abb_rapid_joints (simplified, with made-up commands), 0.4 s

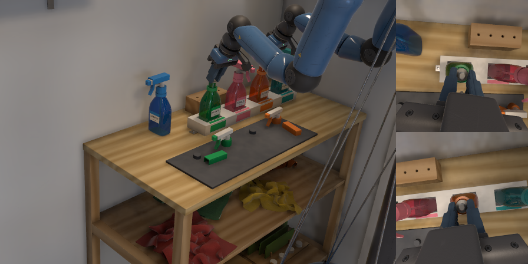R joints -2 8 98 0 -80 0, 580 -195 191, 43 2 -90, 5 -100 1, 20. L joints -16 11 94 -4 -79 8, 583 86 191, 43 -6 -90, -13 -99 0, 20. Torso joints 832. Base. Camera -515 1377 828, 59 -67 -45, -72 -69 7
T_ROB_R: MoveAbsJ [-2.4,8.0,97.6,-0.1,-79.9,-0.4], v10, fine, tool0;
T_ROB_R: g_MoveTo 19.9;
T_ROB_L: MoveAbsJ [-16.0,11.1,93.5,-3.8,-79.0,8.5], v10, fine, tool0;
T_ROB_L: g_MoveTo 19.8;
Set_torso [832.1];
Set_base [0.0,0.0,0.0];

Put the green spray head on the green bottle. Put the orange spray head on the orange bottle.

T_ROB_R: MoveAbsJ [-2.9,8.4,99.8,-1.0,-83.0,1.9], v40, fine, tool0;
T_ROB_L: MoveAbsJ [-15.2,11.1,96.3,-2.0,-82.3,4.9], v40, fine, tool0;
Set_base [0.1,-0.1,0.0];
